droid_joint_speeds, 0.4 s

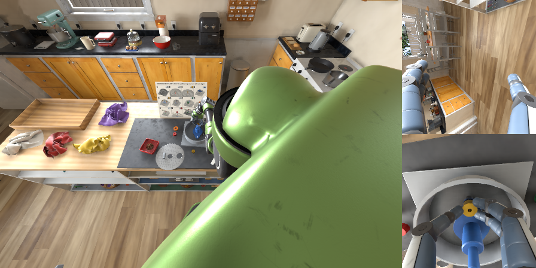R joints 49 26 62 39 -84 95, 491 -587 72, -2 0 -100, -83 -55 1, 15, tips 0 -17 144, 12 15 146, -12 15 146. L joints 30 -18 140 0 -107 0, 408 407 267, 71 41 -57, -49 -28 -82, 126, tips 0 75 145, 12 -74 147, -12 -74 147. Torso joints 768. Base. Head -54 56. Camera 75 -59 922, 33 -45 -83, -81 -59 0

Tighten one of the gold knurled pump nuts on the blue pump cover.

[-0.11, -0.22, 0.33, -0.53, 0.71, 1.37, 1.00, 0.000, 0.000, 0.000, 0.000, 0.000, 0.000, 0.000, 0.000, 0.000, 0.00, 0.00, 0.00, 0.00, 0.00, 0.00, 0.00, 0.000, 0.000, 0.000, 0.000, 0.000, 0.000, 0.000, 0.000, 0.000, 0.000, 0.000, 0.000, 0.000, 0.00, 0.00]
